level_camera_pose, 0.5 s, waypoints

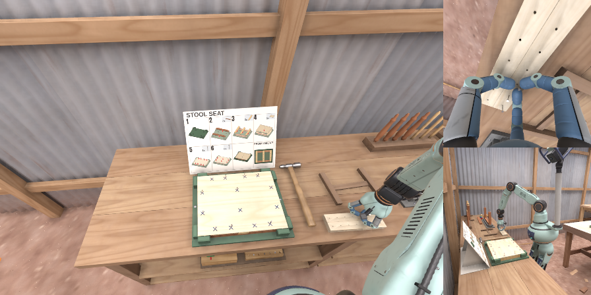R 557 760 312, 0 100 0, -6 0 100, 10, tips 0 -12 132, 12 7 132, -12 7 132. Base. Head -5 48. Camera 1564, 0 74 67, 100 0 0
R639690328500600500494500600010t500500500i500500500m500500500 B500500500 E500500

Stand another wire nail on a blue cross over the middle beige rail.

R639690328500600500494500600001t500508500i493496500m507495500 E499500
